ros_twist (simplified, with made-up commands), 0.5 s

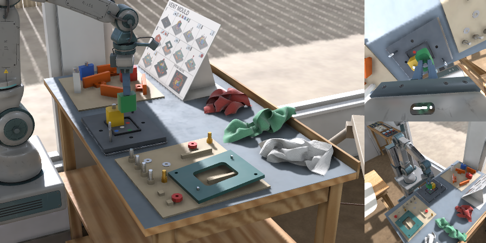R 417 15 1008, 0 0 -100, -39 -92 0, 12. Base. Camera -125 -1539 1674, 38 82 -43, 91 -43 0

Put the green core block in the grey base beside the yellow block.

twist: {linear: {x: 0.001, y: 0.000, z: -0.122}, angular: {x: 0.00, y: 0.00, z: 0.00}}
gripper: {position: 0.000}
cmd_vel: {linear: {x: 0.000, y: 0.000}, angular: {z: 0.000}}
